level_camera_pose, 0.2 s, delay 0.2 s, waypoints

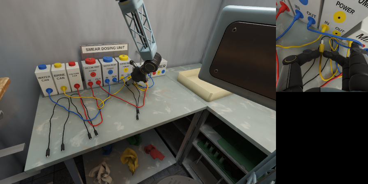R -14 463 801, -39 76 51, 66 -16 74, 6, tips 0 -18 159, 30 101 175, 0 12 161, -30 97 176. Camera 1332, 4 56 83, 100 -7 0
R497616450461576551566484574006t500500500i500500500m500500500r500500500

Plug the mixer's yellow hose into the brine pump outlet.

R498619462486579559587482546000t500518489i500507496m500474483r500499500
